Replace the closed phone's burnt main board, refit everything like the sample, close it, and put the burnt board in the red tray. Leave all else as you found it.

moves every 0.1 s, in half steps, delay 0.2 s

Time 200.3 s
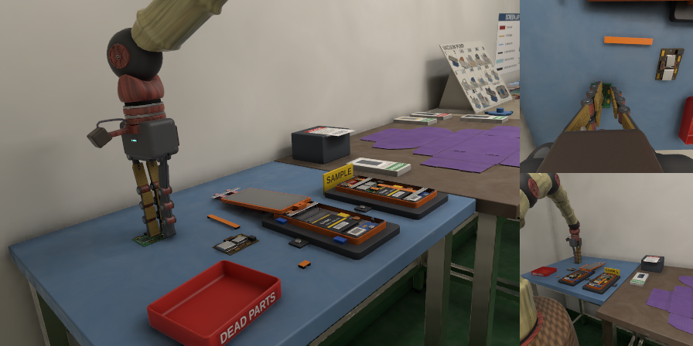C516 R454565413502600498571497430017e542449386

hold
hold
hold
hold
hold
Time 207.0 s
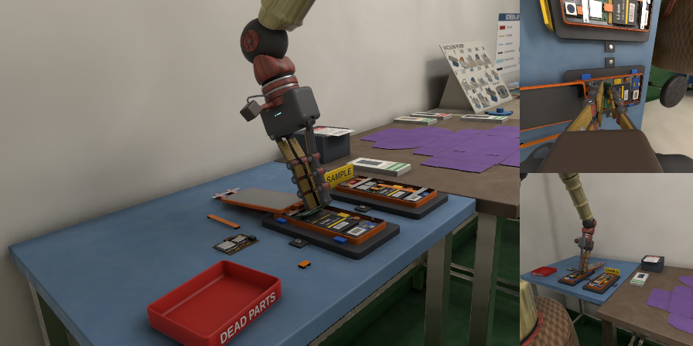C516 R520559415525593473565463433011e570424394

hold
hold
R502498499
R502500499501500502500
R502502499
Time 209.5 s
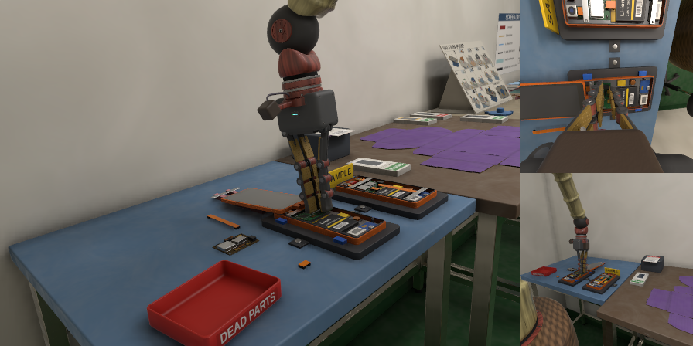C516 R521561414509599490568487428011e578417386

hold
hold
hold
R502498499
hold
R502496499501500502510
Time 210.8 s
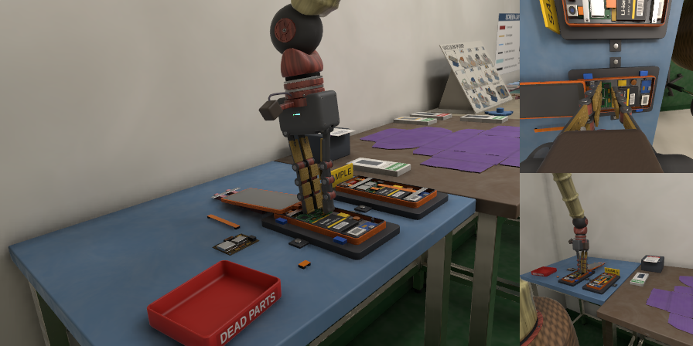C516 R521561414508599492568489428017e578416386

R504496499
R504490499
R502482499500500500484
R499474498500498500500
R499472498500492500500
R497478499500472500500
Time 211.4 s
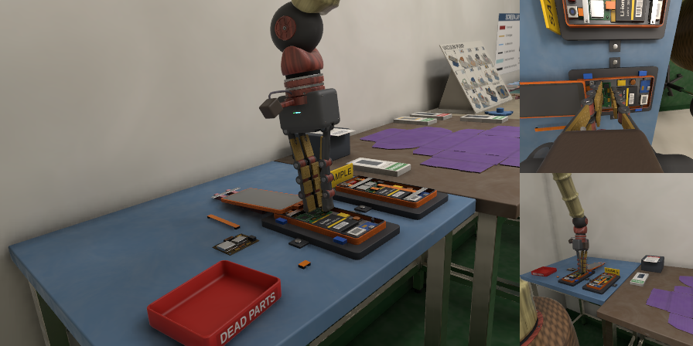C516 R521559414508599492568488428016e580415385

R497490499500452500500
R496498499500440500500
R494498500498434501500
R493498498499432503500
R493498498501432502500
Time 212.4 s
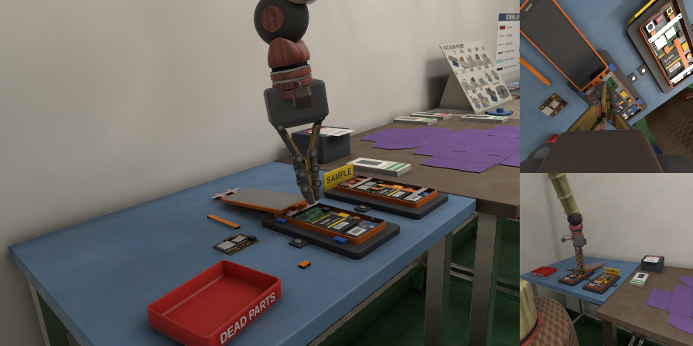C516 R517556414511599502597489522000e577415382

R493498498499432503500
R493498498491434503500
R495498498482434502500
R494498500477434502500
R493498498477436502500
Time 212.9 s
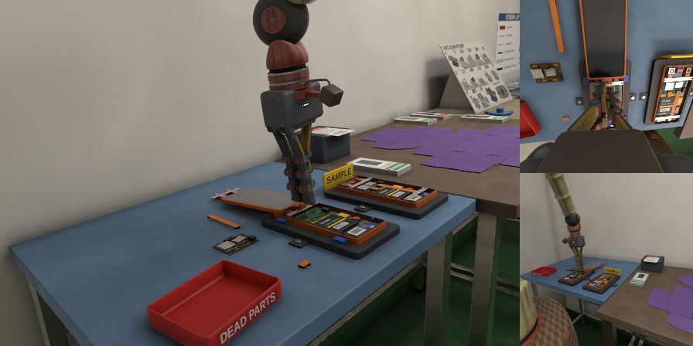C516 R514557414508600503564493577000e577415382

R493498498477436502500
R494498496477434502500
R494498496475434503500
R495498498475436503500
R496498499477436502500
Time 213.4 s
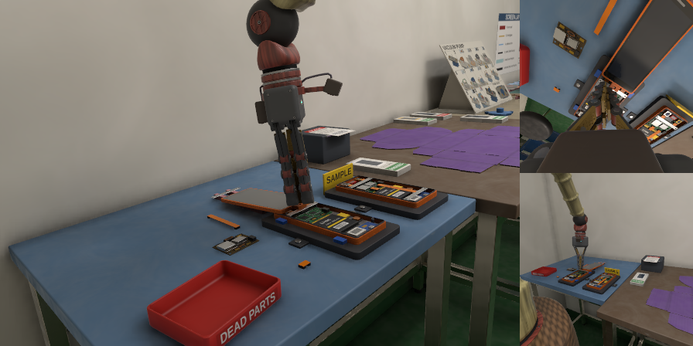C516 R512557414510598486507513599000e573419388

R495498498477436502500
R495498498477438502500
R495498498479444501500
R497498499485458501500
R499498498490472502500
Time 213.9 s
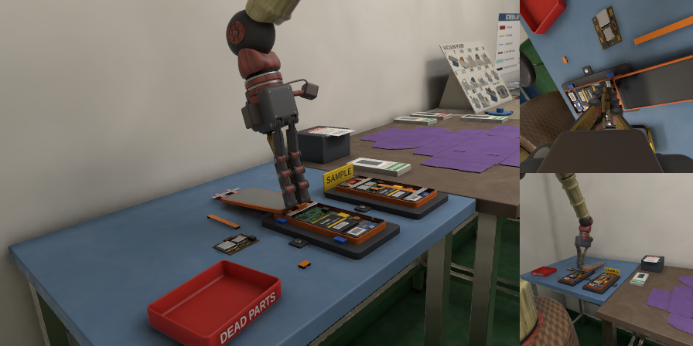C516 R510557413521594473452534581000e566427393

R503498497496486501500
hold
R502496499500500500500
hold
hold
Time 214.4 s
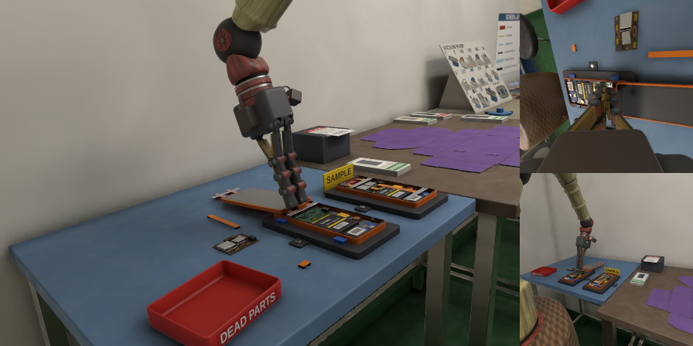C516 R509557413526592472438538569000e564429394

R502504499
R504510499501498502500
R504510499
R504504499
R502502499
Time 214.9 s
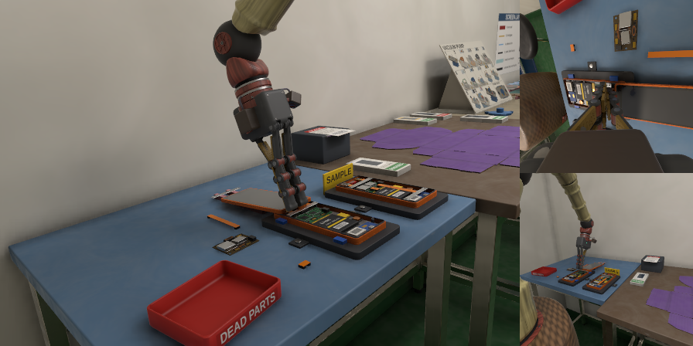C516 R509559413526592472437538568000e563430394

R502502499
hold
hold
R503500497
hold
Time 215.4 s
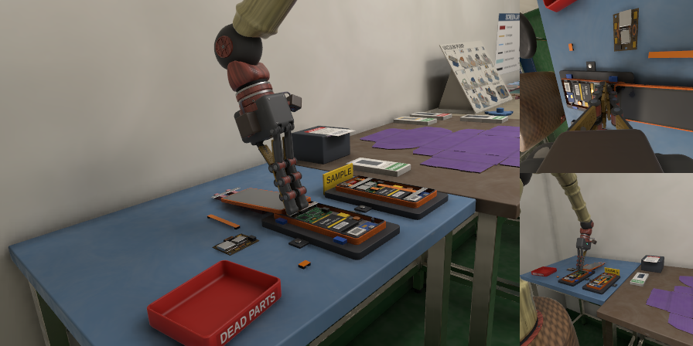C516 R509560413526593472437538568000e563430394

hold
hold
R505504496
R505508496
R505510496
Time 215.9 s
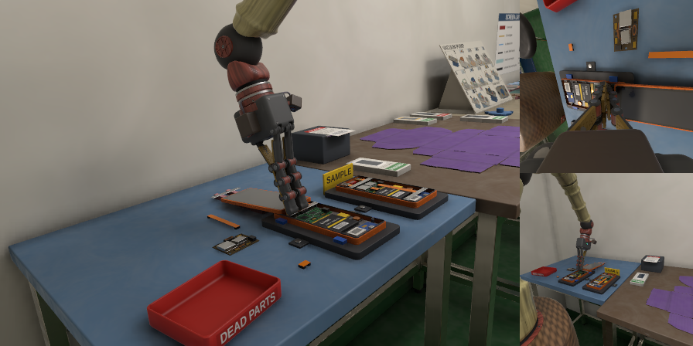C516 R509560413526593472437538568000e563430394

R505512496
R507516495
R507518495
hold
hold
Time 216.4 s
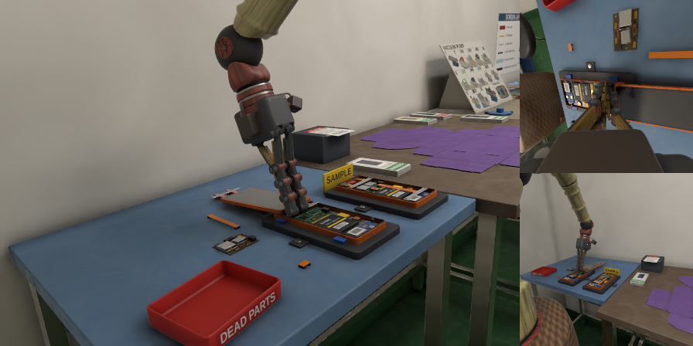C516 R509561413525593472437537568000e563430394

R505512496
R505506496
R505502496
R503498497
hold
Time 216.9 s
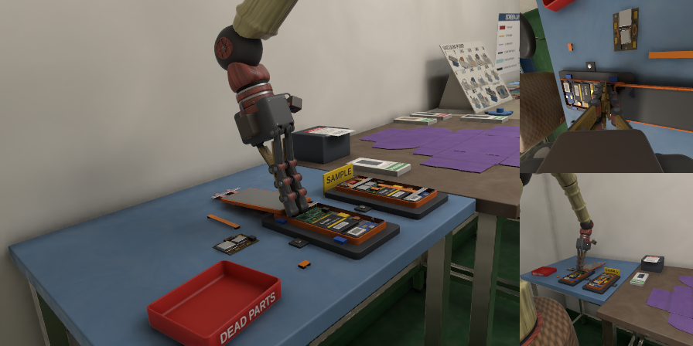C516 R509560413526593472437538568000e563430394

hold
R505488496
R508478497
R516478509
R528484524
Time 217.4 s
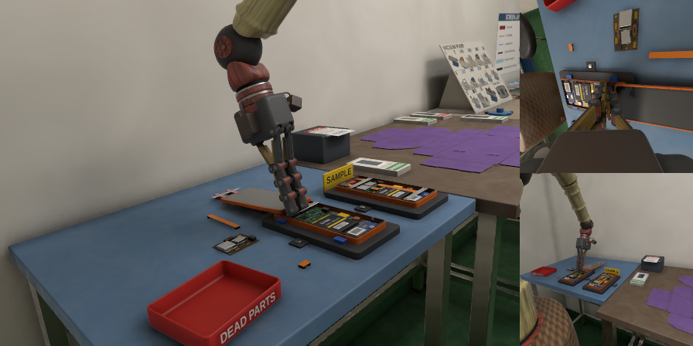C516 R510559413526592472437538568000e564429394

R538494535
R540500539
R526506525
R511512507500500500500
R504512499
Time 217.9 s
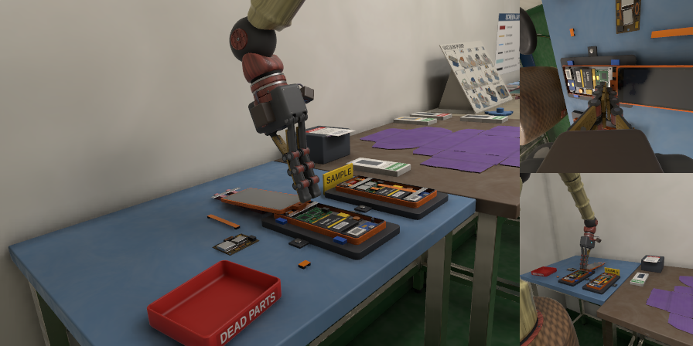C516 R517558421525592472438538568000e568427397

R501508497
R502502499
hold
hold
R503500497
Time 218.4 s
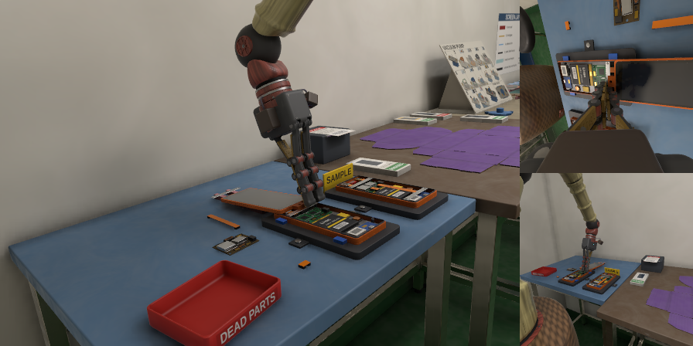C516 R518560421526592472437538568000e567429398

R505500496
hold
Re486504507
hold
hold
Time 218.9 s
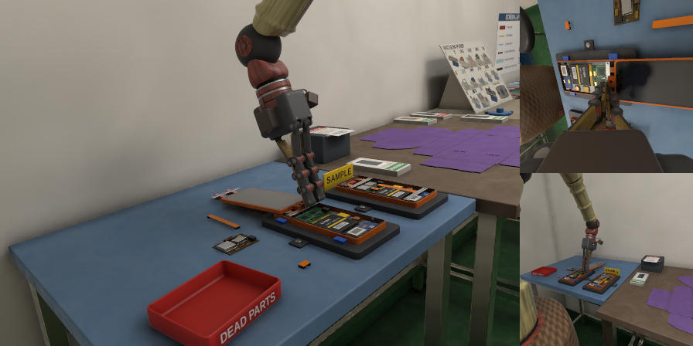C516 R518560421525593472437538568000e567428398

hold
R505504496
R505508496
R505510496
R505512496
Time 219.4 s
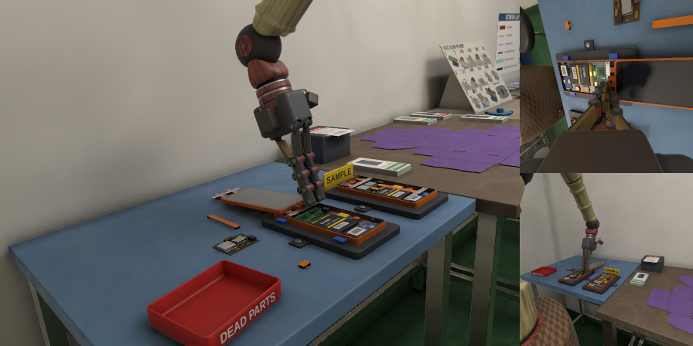C516 R518560421525593472437538568000e567428398

R507516495
R507516495
R506516494
hold
R506512494
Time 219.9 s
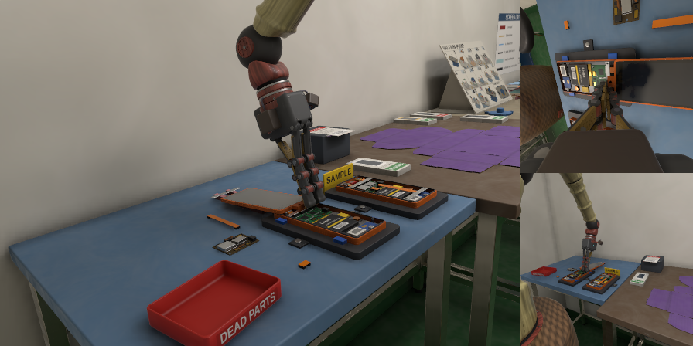C516 R518561421525593472437538568000e567428398

R505506496
R505502496
R503498497
R503498497
R503498497
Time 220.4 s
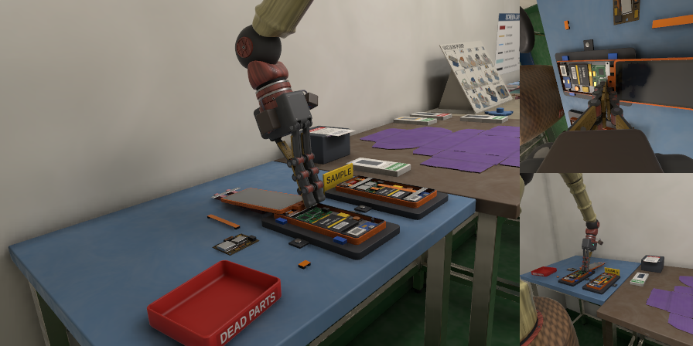C516 R518560421526592472438538568000e567428398

hold
hold
R505488496
R505478496
R503470497
R501468496500500500525
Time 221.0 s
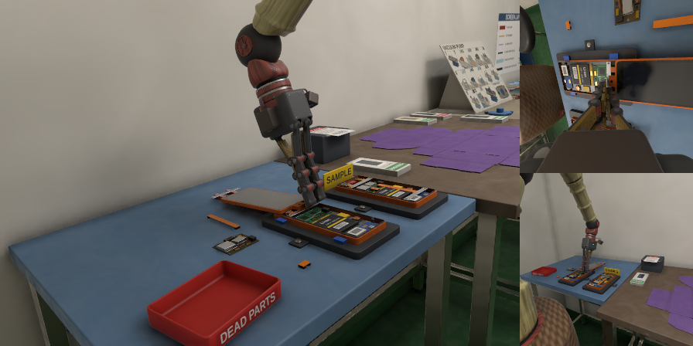C516 R518558421526592472437538568000e568427397

R482476485504500505500
R459486470510500509500
R441494455513500512500
R430498449516500514500
R425498446516500515500
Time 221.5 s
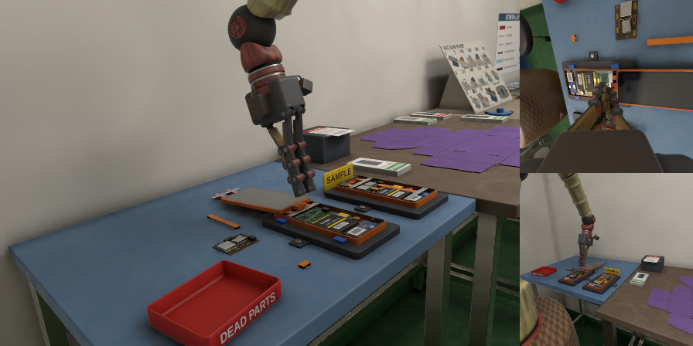C516 R510554415520595478435530570001e568423391

R423498445517500517500
R423498445518500519500
R423500447517500517500
R434508452514500516500
R448520461511500513500
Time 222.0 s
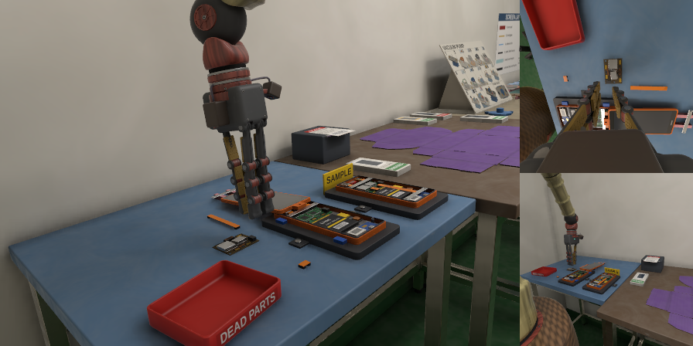C516 R488555400506600494432509573025e564423379

R473528478507500508500
R494528494
R504518501
hold
hold
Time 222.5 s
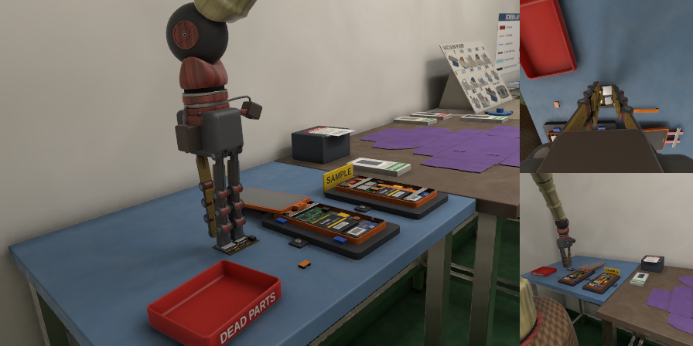C516 R481562395501600499432501574025e559426375

hold
R500506500500496500500
R496514501500494500500
R498512501500496500500
R500504500
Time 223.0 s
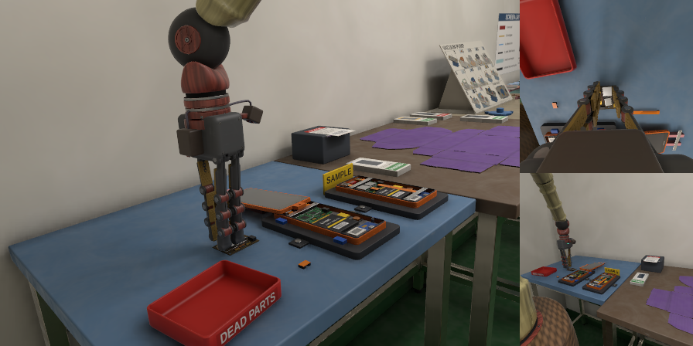C516 R480564395501600499431501572025e558428375

R504502499
R504504499
hold
hold
R501500497500500500491
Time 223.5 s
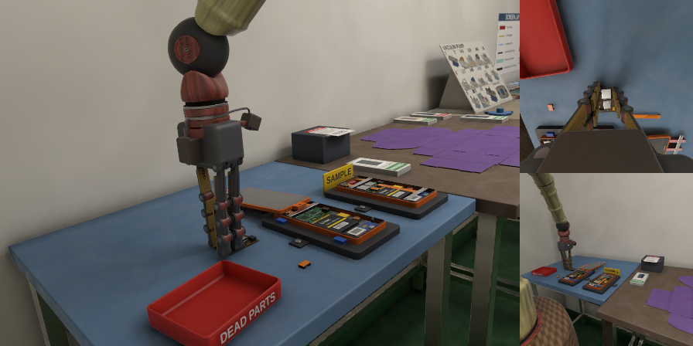C516 R480565395500600499430501571025e557429376

hold
hold
R504500499
hold
hold
hold
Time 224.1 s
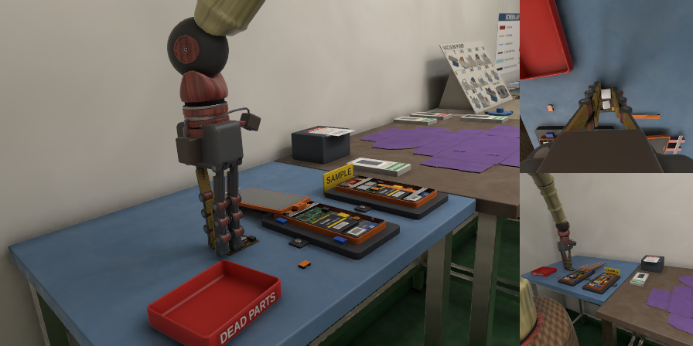C516 R480565395500600499430501571020e557429375

hold
R504488499
R504474499
R506454498
R512444493
R538454476500502500500
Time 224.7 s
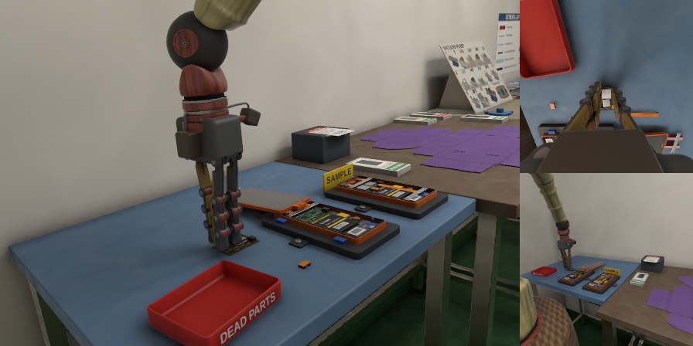C516 R480561395500600499430501571019e560426375

R563478458500504500500
R572502453500504500500
R565518457499504498500
R540536475
R514544491
